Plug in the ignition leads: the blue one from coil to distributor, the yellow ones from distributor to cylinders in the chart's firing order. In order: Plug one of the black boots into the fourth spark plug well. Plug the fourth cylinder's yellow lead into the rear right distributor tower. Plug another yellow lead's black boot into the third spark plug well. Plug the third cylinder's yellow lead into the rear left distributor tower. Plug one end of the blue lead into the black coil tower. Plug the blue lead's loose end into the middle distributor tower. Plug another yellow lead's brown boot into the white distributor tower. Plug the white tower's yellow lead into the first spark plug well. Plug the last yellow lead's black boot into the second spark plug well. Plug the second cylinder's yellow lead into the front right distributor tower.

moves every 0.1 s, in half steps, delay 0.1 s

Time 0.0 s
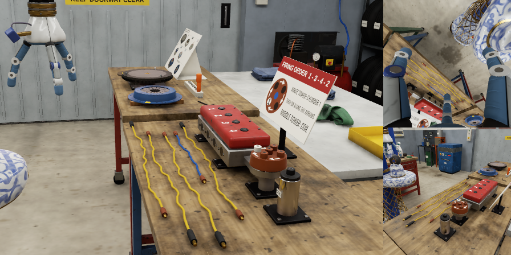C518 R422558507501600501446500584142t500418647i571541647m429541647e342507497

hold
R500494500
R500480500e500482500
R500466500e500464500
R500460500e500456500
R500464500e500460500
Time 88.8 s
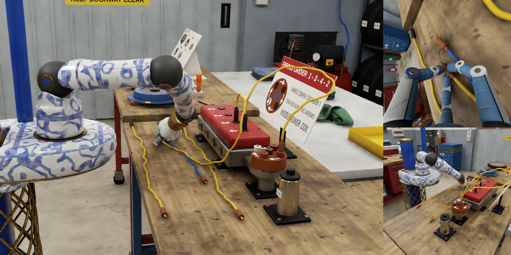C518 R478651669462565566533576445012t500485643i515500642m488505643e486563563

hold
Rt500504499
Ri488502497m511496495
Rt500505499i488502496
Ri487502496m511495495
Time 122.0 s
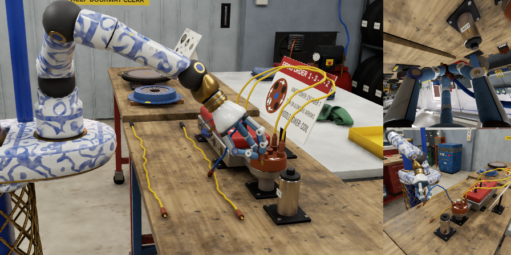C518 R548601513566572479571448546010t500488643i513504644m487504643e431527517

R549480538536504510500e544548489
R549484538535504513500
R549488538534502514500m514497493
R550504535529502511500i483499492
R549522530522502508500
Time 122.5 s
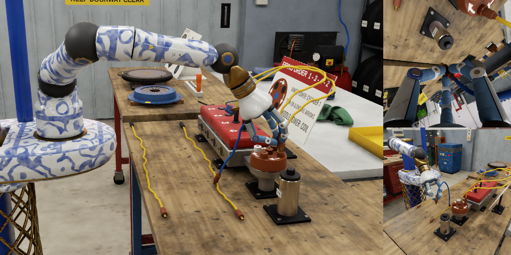C518 R561596523558582504578443525010t500488643i513504644m487505644e444539516

R540536519512500506500
R527540509t500506497i486496494m513495494
R512524503
hold
Ri486496493
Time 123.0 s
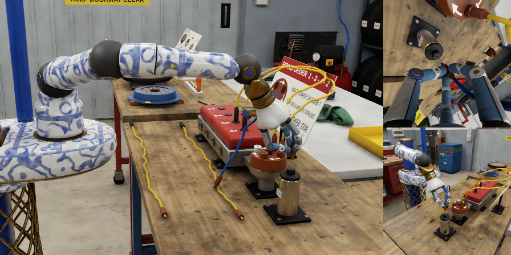C518 R570604528554583513581445519009t500490643i513504644m487505644e456548520

R499500498i485496493
hold
Rt500504498
R498502501503500500500
R498508501507500502500i485496492
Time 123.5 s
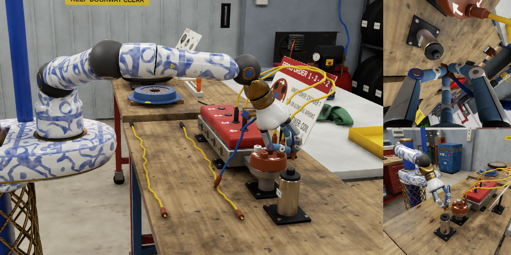C518 R570604528554583512581444519009t500490642i514503645m487505644e455548519

R500514500508500504500
R500516500509500505500
R497518500509500505500
R499518498508500504500e502524496
R500518500e502520496
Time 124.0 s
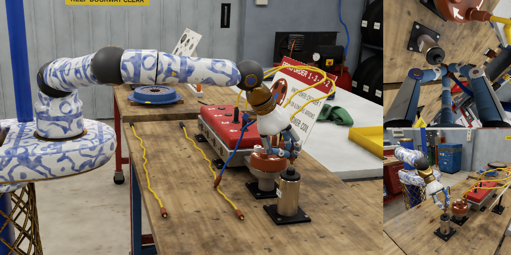C518 R570608528551584519583446515009t500491642i514503645m487505644e457552519

R500516500e500512497
R498510501
hold
hold
Rm513494493
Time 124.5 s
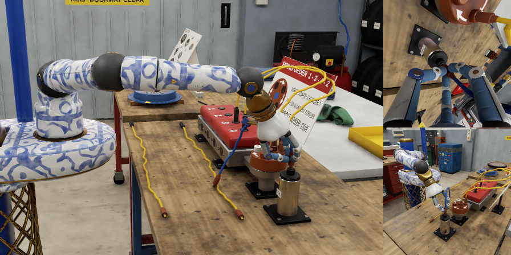C518 R570611528551584520583446514009t500491642i514503645m487505644e457555518

R500502500
hold
hold
R502504499
hold
